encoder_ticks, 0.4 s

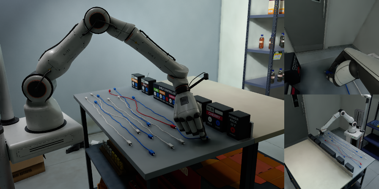R joints 27 39 92 -68 67 135, 565 -441 26, 28 -27 -92, -77 -63 -5, 0, tips 22 52 176, 23 81 178, 9 62 98, -14 57 87, -30 57 78. Torso joints 527. Base. Camera -206 -1062 492, 57 77 -28, 80 -61 -4
2360,2496,3092,1271,2806,3583,0,22,52,176,23,81,178,9,62,98,-14,57,87,-30,57,78,527,0,0,2048

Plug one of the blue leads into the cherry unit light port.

2360,2434,3133,1270,2761,3525,0,23,59,175,24,76,176,9,62,93,-15,59,82,-30,58,74,527,0,0,2048
